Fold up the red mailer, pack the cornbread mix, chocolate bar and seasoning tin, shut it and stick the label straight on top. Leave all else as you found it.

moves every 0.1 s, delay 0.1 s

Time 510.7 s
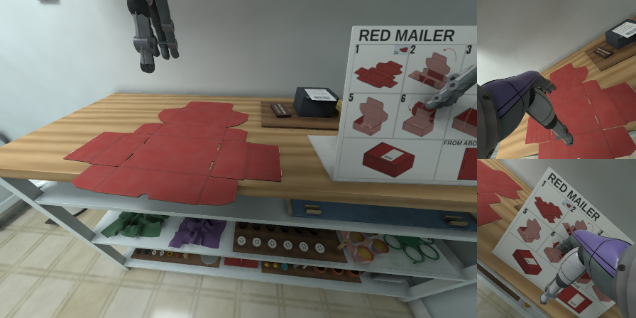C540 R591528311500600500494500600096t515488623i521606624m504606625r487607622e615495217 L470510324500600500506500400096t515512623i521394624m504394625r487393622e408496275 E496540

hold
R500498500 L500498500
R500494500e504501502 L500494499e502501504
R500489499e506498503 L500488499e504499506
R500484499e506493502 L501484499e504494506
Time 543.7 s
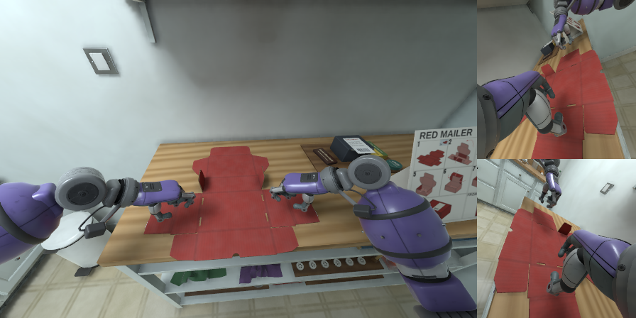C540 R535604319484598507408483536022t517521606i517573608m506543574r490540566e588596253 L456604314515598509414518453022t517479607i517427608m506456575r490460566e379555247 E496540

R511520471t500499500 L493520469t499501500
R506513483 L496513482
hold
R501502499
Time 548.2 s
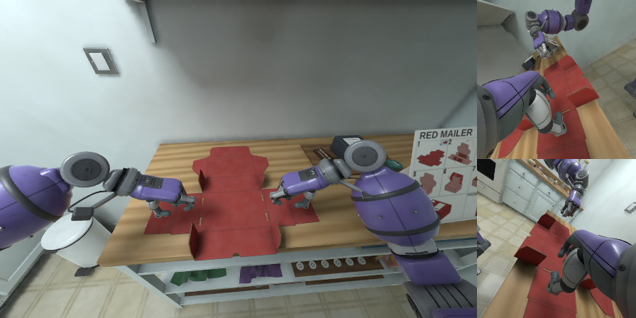C540 R535600319485599501401485503021t517522606i517572608m506544574r490541566e588591262 L456600314515599503402515484021t517478607i517428608m506456574r490460566e381557253 E496540

R541517525i500501500e513482510 L457518519
R539522526t500499500 L458522521
R534523524 L462523519
R529519521500500499500 L468519516
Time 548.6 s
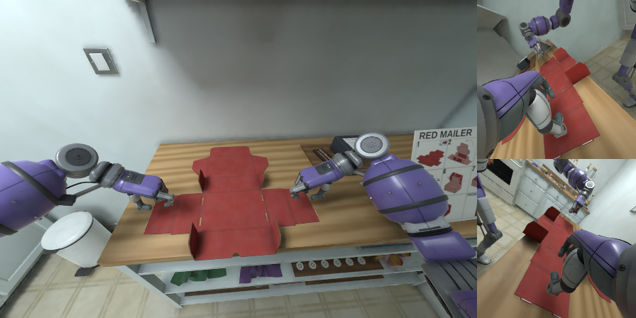C540 R552606329485599499401485494023t517520606i517574608m506544574r490541566e594584266 L438606322515599501401515494024t517480607i517426608m506456574r490460566e383558255 E496540

R517511512 L481512509500500501500
R506504504 L494504504
L499501501
R500500500
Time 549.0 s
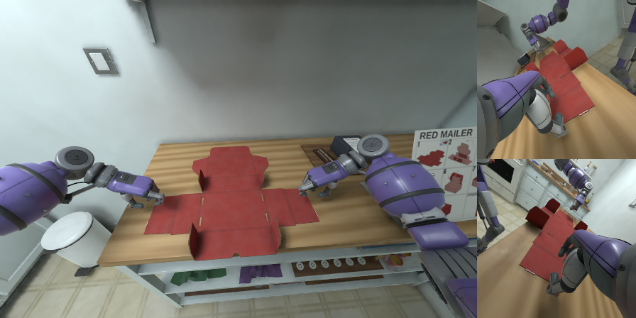C540 R560611335486599499401486494024t517520606i517574608m506544574r490541566e594581269 L429612326514599501401515494024t517480607i517426608m506456574r490460566e385560257 E496540

hold
hold
R500515501 L500514499
R499529501 L500528499
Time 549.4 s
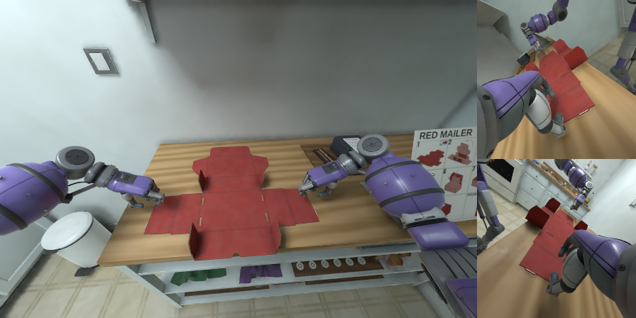C540 R560612335486599500401486494024t517520606i517574608m506544574r490541566e594581269 L429612327514599501401514494024t517480607i517426608m506456574r490460566e385560257 E496540

R498531501 L501531500
R497522501 L501522501
R495512500 L504512500
R493505499 L508504500
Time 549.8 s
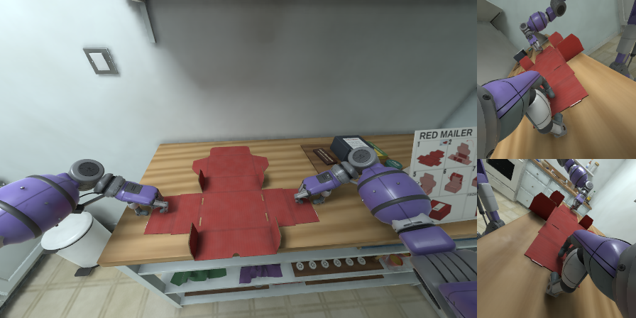C540 R559623335486599499401486494024t517520606i517574608m506544574r490541566e592584269 L429623326514599501401514494024t517480606i517426608m506456574r490460566e387565258 E496540

R492499499 L509499500
R493495500 L507495501
R493490500 L506491500
R493486500t499502499 L507487500t499498499
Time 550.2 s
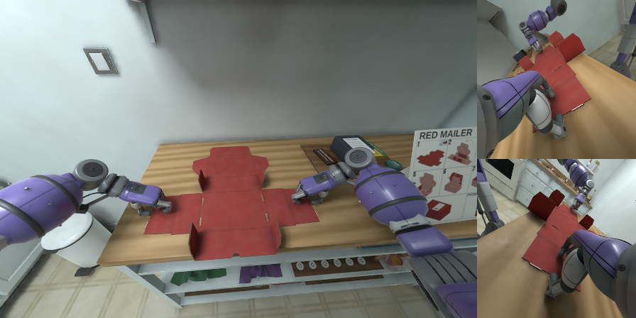C540 R557622335487599499401487494026t517517608i517574608m506544574r490541566e591585268 L432622327513599501401513494026t517482608i517426608m506456574r490460566e388565258 E496540

R491483499t499504499 L509482500t499497498
R488481499t499505498 L512480501t498495497e497491503
R484479499t499506497 L517478502
R480479499t498501500i500499500 L520479501t497499500i500501500
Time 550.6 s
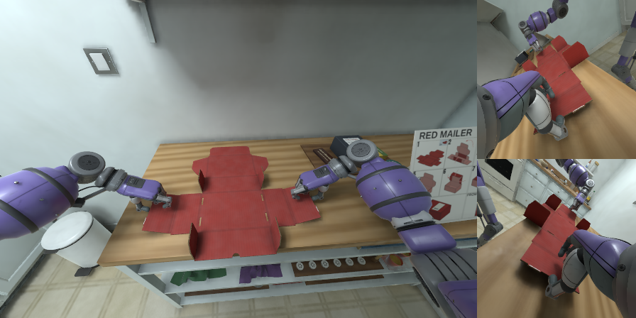C540 R555615335487599500401487494029t517515608i517574608m506544574r490541566e591584269 L434615327513599501401513493029t518485608i517426608m506456574r490460566e386562258 E496540

R477483498t498504500i500496499m500500499r500500499 L524483501t498496500i501505498m500500499r500500499
R477490498m500500498r500500498 L524489502m500500497r500499498
R480498500 L521497503r500500497
R483505501m500500498r500500498 L517505503t499496501i500501500m500500497r500499498
